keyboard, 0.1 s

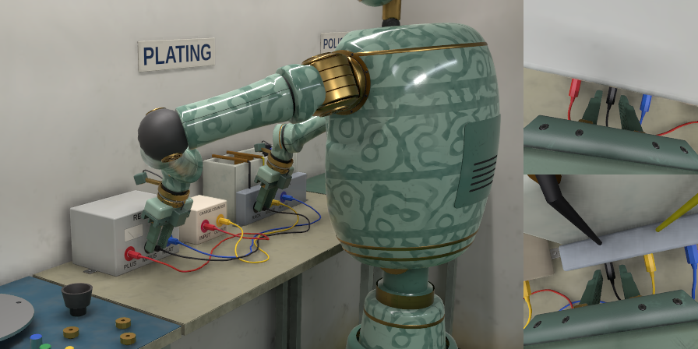R 8 525 1931, -31 93 22, 57 0 82, 31. L -234 525 1582, -31 93 20, 57 1 82, 31. Base. Camera 578, 0 22 97, 100 -1 0

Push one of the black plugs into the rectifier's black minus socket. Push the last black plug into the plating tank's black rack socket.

R> d1 r5 s1 L> d2 r4 s1
